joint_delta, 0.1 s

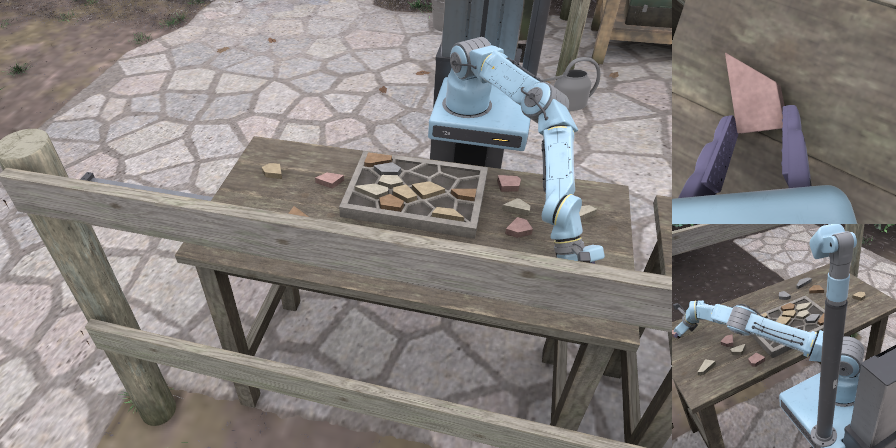R joints -39 77 -40 46 62 39 126, 791 382 26, 54 36 -77, 55 -83 0, 41. Torso joints 520. Base. Camera 1862 172 1184, -68 -26 -69, -30 95 -6

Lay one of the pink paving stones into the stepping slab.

R500500500498498502499461 B500500500
